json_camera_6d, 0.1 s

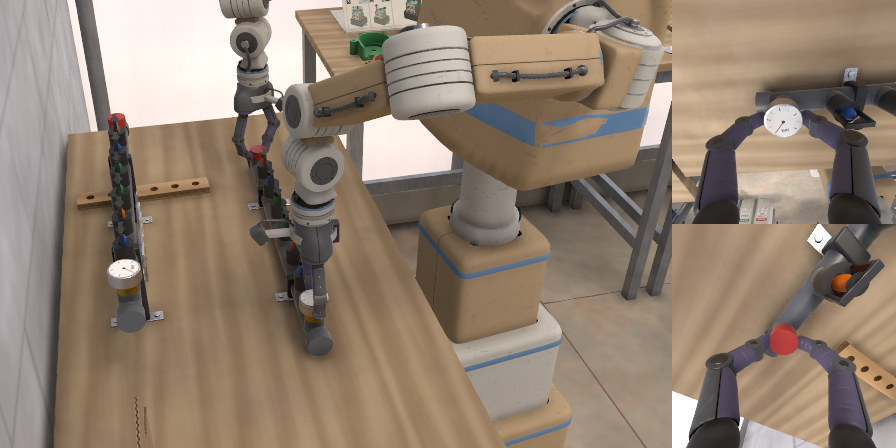R -157 -147 1608, -1 83 56, -67 41 -62, 25, tips 0 -21 146, 0 20 146. L -32 111 1196, -1 83 56, -20 -55 81, 36, tips 0 26 145, 0 -27 146. Base. Camera 840, 1 -83 -56
{"right": {"position": [-0.157, -0.147, 1.608], "rotation": [0.747, 0.376, -0.549, -0.665, 0.412, -0.623], "gripper": 0.025, "thumb": [0.000, -0.021, 0.146], "index": [0.000, 0.020, 0.146]}, "left": {"position": [-0.032, 0.111, 1.196], "rotation": [-0.980, 0.108, -0.169, -0.200, -0.550, 0.811], "gripper": 0.036, "thumb": [0.000, 0.026, 0.145], "index": [0.000, -0.027, 0.146]}, "base": [0.000, 0.000, 0.000]}

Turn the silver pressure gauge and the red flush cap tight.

{"right": {"position": [-0.155, -0.146, 1.606], "rotation": [0.740, 0.377, -0.557, -0.673, 0.410, -0.616], "gripper": 0.009, "thumb": [0.000, 0.006, 0.134], "index": [0.000, -0.017, 0.127]}, "left": {"position": [-0.033, 0.110, 1.194], "rotation": [-0.989, -0.085, 0.120, 0.147, -0.560, 0.815], "gripper": 0.022, "thumb": [0.000, 0.000, 0.135], "index": [0.000, 0.012, 0.128]}, "base": [0.000, 0.000, 0.000]}
